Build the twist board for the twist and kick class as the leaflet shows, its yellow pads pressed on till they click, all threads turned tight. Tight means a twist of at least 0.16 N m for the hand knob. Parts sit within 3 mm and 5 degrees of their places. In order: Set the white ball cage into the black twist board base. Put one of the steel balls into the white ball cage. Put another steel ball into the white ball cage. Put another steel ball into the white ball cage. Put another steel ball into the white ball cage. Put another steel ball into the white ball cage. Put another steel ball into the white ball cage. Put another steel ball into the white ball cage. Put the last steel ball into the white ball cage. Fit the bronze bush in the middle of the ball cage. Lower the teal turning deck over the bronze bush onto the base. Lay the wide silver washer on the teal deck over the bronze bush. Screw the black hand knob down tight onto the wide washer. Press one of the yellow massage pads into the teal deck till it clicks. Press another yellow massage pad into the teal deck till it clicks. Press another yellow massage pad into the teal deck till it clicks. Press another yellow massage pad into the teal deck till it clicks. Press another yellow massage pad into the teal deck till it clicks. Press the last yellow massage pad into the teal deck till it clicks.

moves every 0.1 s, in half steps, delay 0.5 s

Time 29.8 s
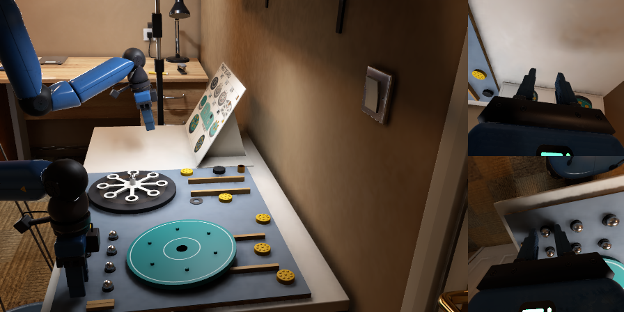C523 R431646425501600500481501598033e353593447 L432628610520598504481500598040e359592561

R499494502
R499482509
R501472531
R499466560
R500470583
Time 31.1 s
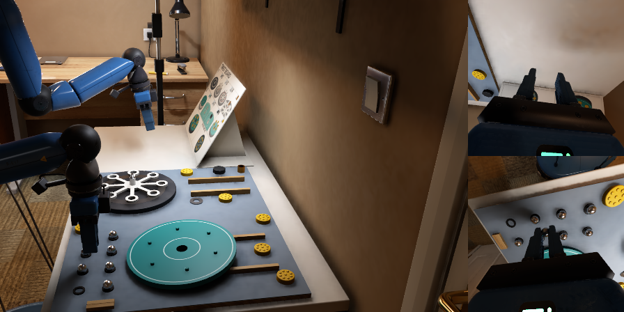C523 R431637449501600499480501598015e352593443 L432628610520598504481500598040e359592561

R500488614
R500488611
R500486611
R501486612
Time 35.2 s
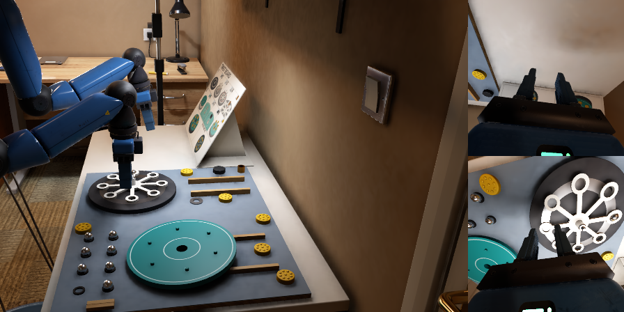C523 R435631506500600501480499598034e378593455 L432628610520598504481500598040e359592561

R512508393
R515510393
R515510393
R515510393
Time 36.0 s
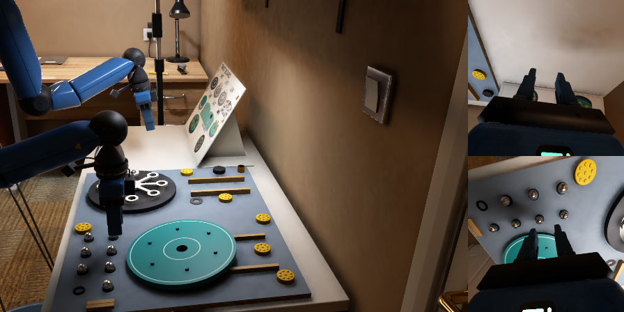C523 R440635458500600501480499598034e364594444 L432628610520598504481500598040e359592561

R507524460
R503520483
R501510494
hold
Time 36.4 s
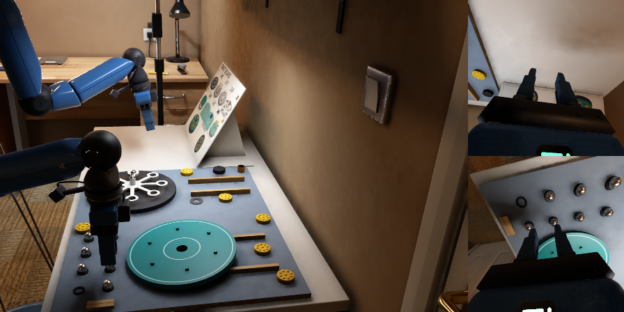C523 R443637436500600501480499598034e365594444 L432628610520598504481500598040e359592561

R500500500500500500500
hold
R502504501
R502512501
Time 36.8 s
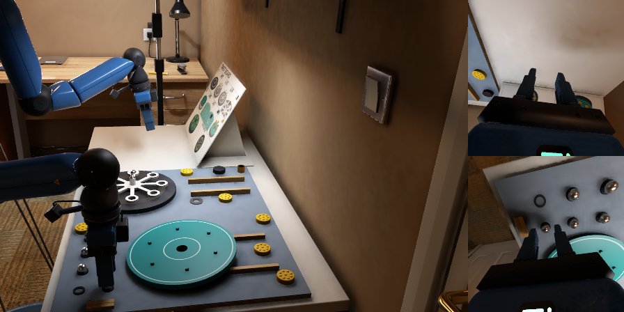C523 R444642428500600501480499598034e366594444 L432628610520598504481500598040e359592561

R500516500
R500518500500498500500
R500514500
R500508500
hold
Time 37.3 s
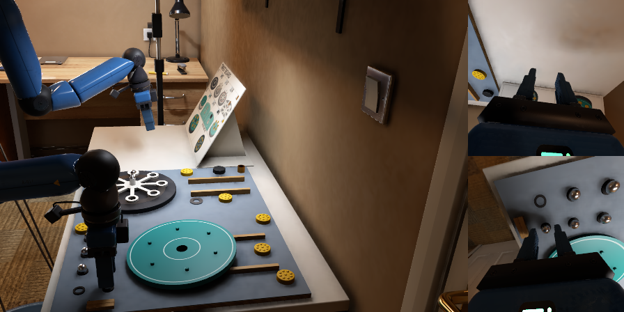C523 R444642428500600501480499598034e366594444 L432628610520598504481500598040e359592561

hold
hold
R500498500500500500466
hold
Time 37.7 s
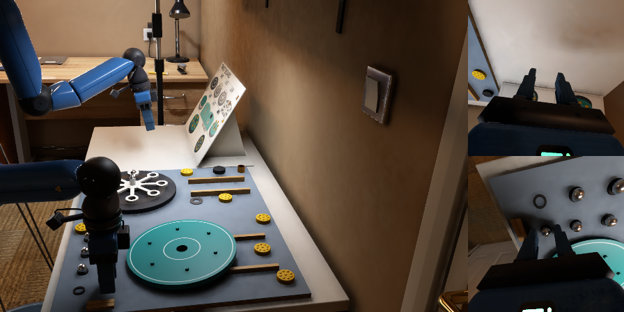C523 R444646428500600500480499598034e366594444 L432628610520598504481500598040e359592561

hold
hold
hold
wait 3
R500494504
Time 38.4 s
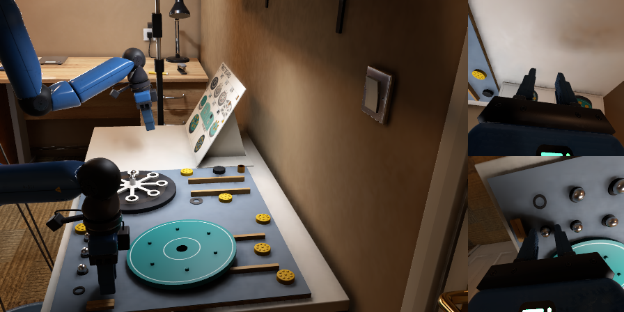C523 R444646428500600500479499598034e366594444 L432628610520598504481500598040e359592561

R499480509
R500472528
R500468558
R500474583
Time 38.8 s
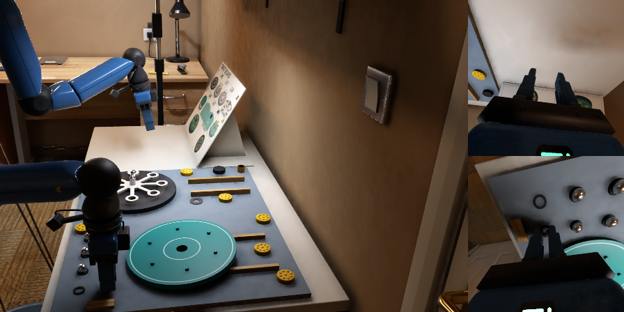C523 R444646428500600500479499598015e366594444 L432628610520598504481500598040e359592561

R501482600
R501490609
R501494612
R501496612
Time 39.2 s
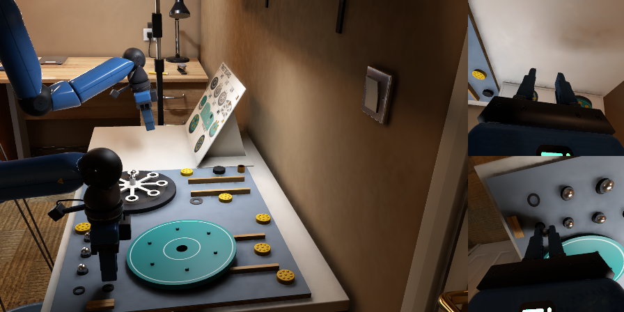C523 R444643431500600500479500598015e366594444 L432628610520598504481500598040e359592561

R501496612
R501496612
R502496615
R502496615
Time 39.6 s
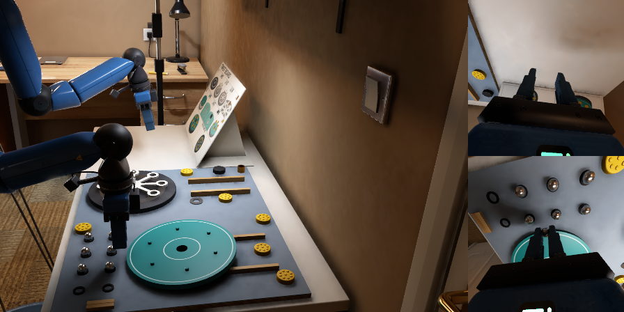C523 R444638455500600500479500598015e366594444 L432628610519598504481500598040e359592561

R501496612
R501496612
R503494613
R503494613
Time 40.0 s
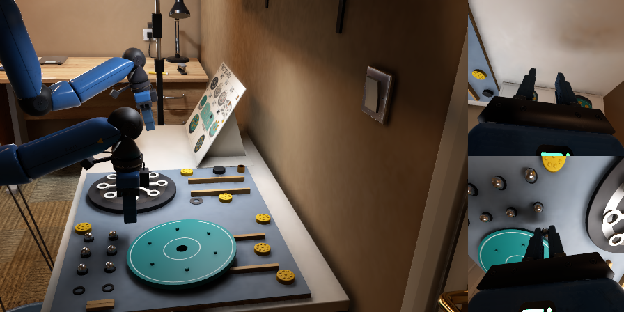C523 R444638480500600500479500598015e372594447 L432628610519598504481499598040e359592561

R502494615
R501496612
R501498612
R501504600
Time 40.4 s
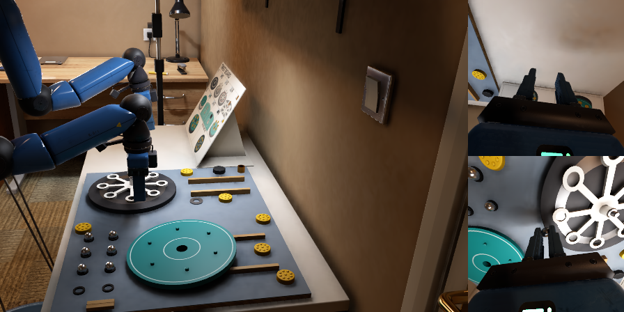C523 R445637505500600500479500598015e381592455 L432628610519598504481499598040e359592561

R500514579
R500520551
R502520524
R502514508
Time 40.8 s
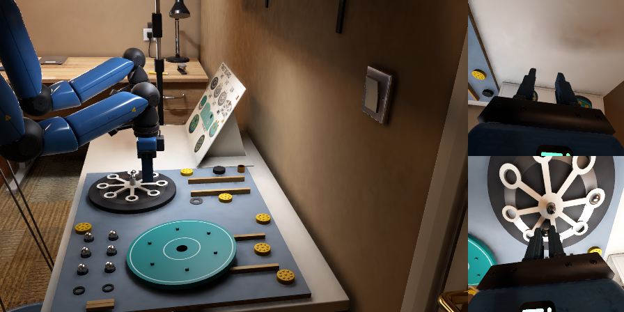C523 R445636529500600500479500598015e390587469 L432628610519598504481499598040e359592561

hold
hold
hold
hold
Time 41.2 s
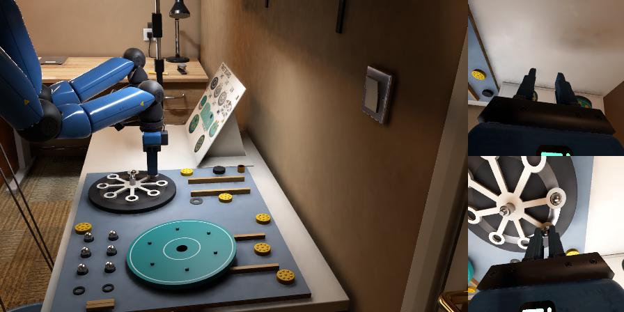C523 R445640545500600500479500598015e395581481 L432628610519598504481500598040e359592561

R500500500500502500519
hold
hold
hold
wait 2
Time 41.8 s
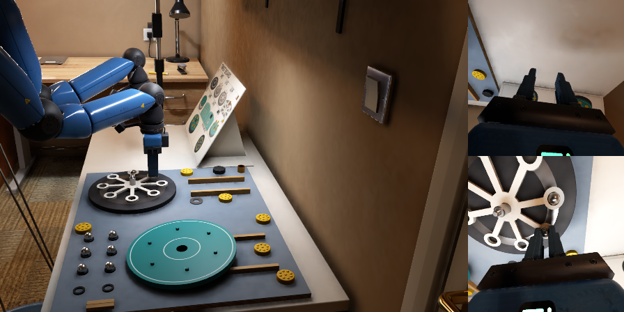C523 R445641545500600501479499598015e396580482 L432628610520598504481500598040e359592561

hold
hold
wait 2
R499492497
R499480497
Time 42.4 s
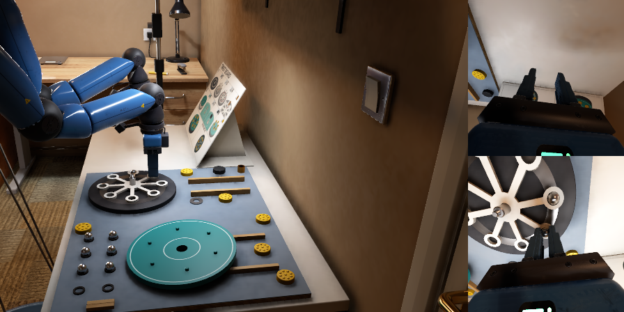C523 R445641545500600501480499598015e396580482 L432628610520598504481500598040e359592561

R496470486500504500500
R489462468500510500500
R482464443500516500500
R477474421500522500500
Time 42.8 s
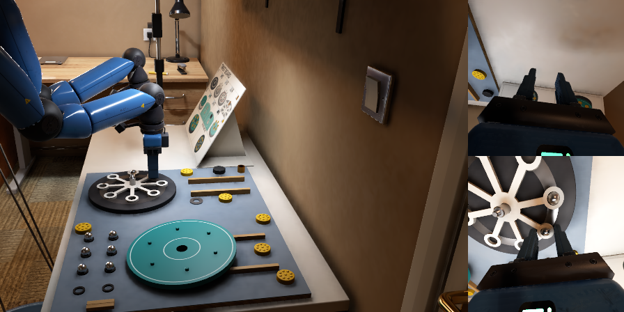C523 R445641545500600501480499598034e396580482 L432628610520598504481500598040e359592561

R470484408500526500500
R469492403499528502500
R469498403499530502500
R469500403497530501500
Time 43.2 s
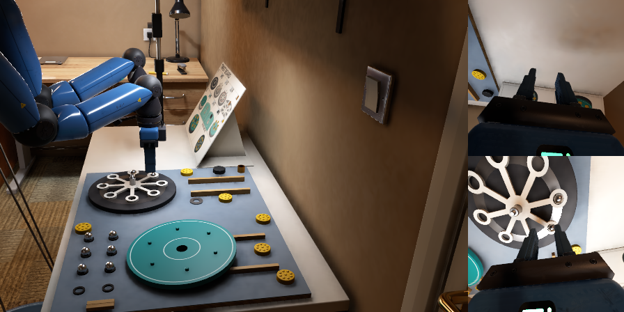C523 R444634540500600501485499599034e394582479 L432628610519598504481500598040e359592561

R469502403497530501500
R469504403500530500500
R469504403500528500500
R469506403497528501500
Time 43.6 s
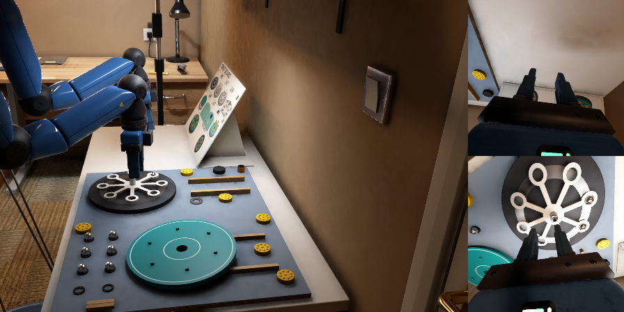C523 R438630523500600501502499600034e385590465 L432628610520598504481500598040e359592561

R469510403497528501500
R471516404500528500500
R474526418500526500500
R479536434498520499500
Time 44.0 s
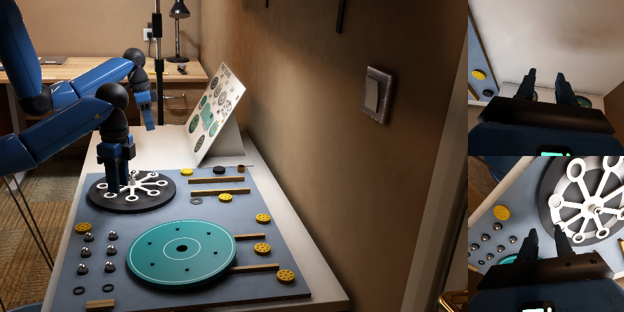C523 R432631501500600501525499597034e373594450 L432628610520598504481500598040e359592561

R487538455498512499500
R493534477497506501500
R497522494
R500510500500500500500
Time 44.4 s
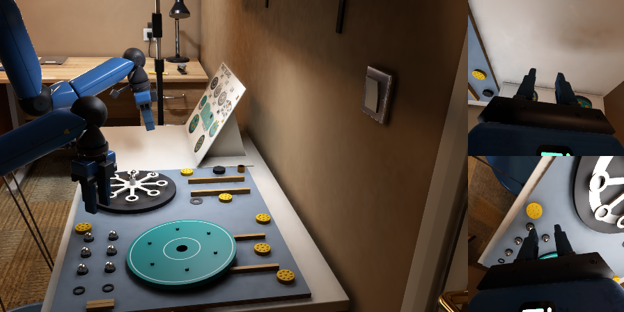C523 R424634478500600502548499588034e358594440 L432628610520598504481500598040e359592561

hold
hold
hold
R501506498
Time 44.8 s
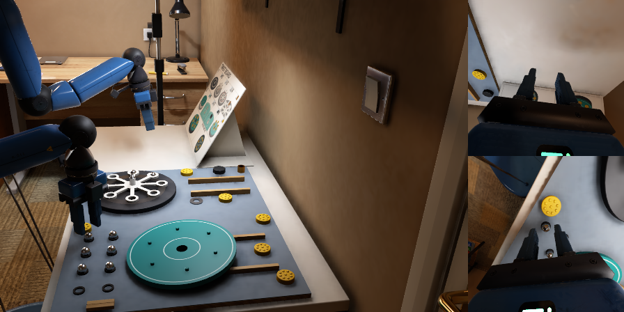C523 R421641469500600501555499584034e349592437 L432628610520598504481500598040e359592561

R501516498
R500520500498502499500
R500518500
hold
hold
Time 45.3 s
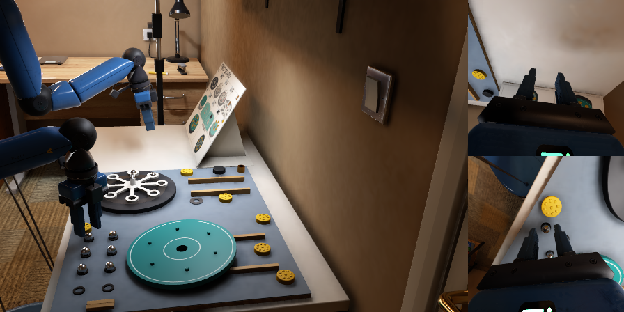C523 R421642469500600501555499584034e349592437 L432628610520598504481500598040e359592561

hold
R500500500500500500466
hold
hold
